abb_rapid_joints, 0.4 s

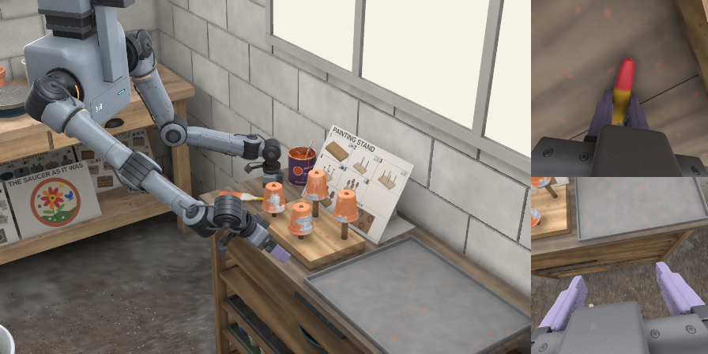R joints 57 1 48 46 -43 -88 -44, 735 -298 1177, 38 52 -76, 80 -59 0, 94. L joints 12 6 24 66 -4 -80 -12, 457 442 862, 0 0 -100, 16 -99 0, 20. Torso joints 725. Base. Camera 1303 -1848 2300, -31 82 -48, 94 35 -1
T_ROB_R: MoveAbsJ [57.1,0.6,48.5,45.6,-43.0,-87.9,-43.5], vmax, fine, tool0;
T_ROB_R: g_MoveTo 94.0;
T_ROB_L: MoveAbsJ [12.4,6.5,24.3,65.8,-3.6,-80.0,-12.2], vmax, fine, tool0;
T_ROB_L: g_MoveTo 20.2;
Set_torso [724.6];
Set_base [0.0,0.0,0.0];

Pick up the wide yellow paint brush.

T_ROB_L: MoveAbsJ [11.5,6.0,24.7,69.9,-3.8,-82.8,-12.2], vmax, fine, tool0;
T_ROB_L: g_MoveTo 0.1;
Set_base [0.1,-0.1,0.0];
